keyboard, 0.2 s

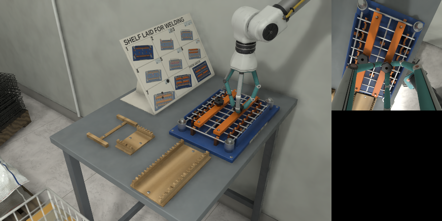R 232 562 876, 0 100 0, 65 0 -76, 30, tips 0 -22 199, 18 10 200, -18 12 200. Base. Camera 640, -2 55 84, 100 3 0

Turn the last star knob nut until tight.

> e24 x16 thumb 0 1 -1 index -2 -1 -1 middle 2 -1 -1
